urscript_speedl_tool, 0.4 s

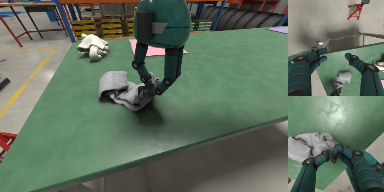R 23 149 191, 0 100 0, 80 0 -60, 0, tips 0 -13 145, 12 4 147, -12 4 147. L -354 36 170, 0 100 0, -2 0 100, 45, tips 0 32 145, 12 -30 146, -12 -31 146. Base. Head -3 43. Camera 1036, 0 68 73, 100 0 0

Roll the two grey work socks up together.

speedl(in_tool([0.000, -0.052, -0.076, -0.03, 0.01, 0.10]), a=5) # right
rq_move(255) # right
set_thumb([0.000, 0.000, 0.000]) # right
set_index([0.000, 0.000, 0.000]) # right
set_middle([0.000, 0.000, 0.000]) # right
speedl(in_tool([0.000, 0.000, 0.000, 0.00, 0.00, 0.00]), a=5) # left
rq_move(163) # left
set_thumb([0.000, 0.000, 0.000]) # left
set_index([0.000, 0.000, 0.000]) # left
set_middle([0.000, 0.000, 0.000]) # left
set_base([0.000, 0.000, 0.000])
set_head([0.00, 0.00])
